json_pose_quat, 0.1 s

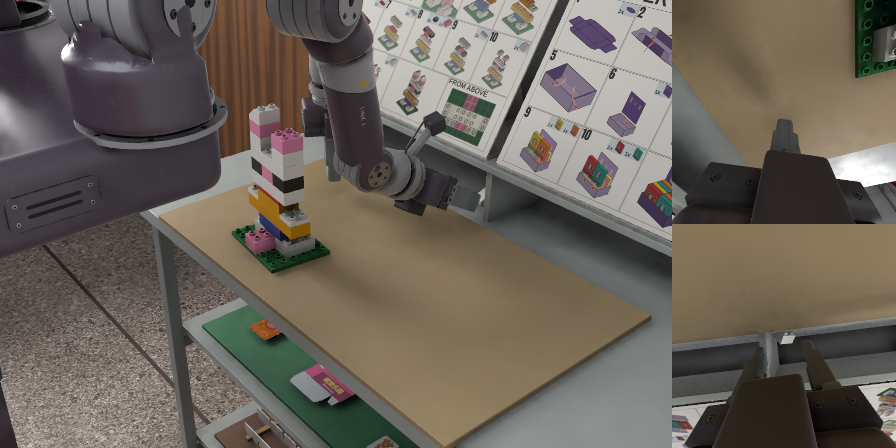R 613 -39 45, 86 3 -52, -6 100 -4, 52. L 519 144 45, 0 0 -100, -85 53 0, 0. Base. Camera -222 -811 639, 53 68 -50, 79 -62 -1
{"right": {"position": [0.613, -0.039, 0.045], "rotation": [0.491, -0.036, 0.870, -0.004], "gripper": 0.052}, "left": {"position": [0.519, 0.144, 0.045], "rotation": [0.001, 0.487, -0.873, 0.000], "gripper": 0.000}, "base": [0.000, 0.000, 0.000]}

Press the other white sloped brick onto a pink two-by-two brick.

{"right": {"position": [0.617, -0.032, 0.042], "rotation": [0.496, -0.029, 0.868, -0.005]}}
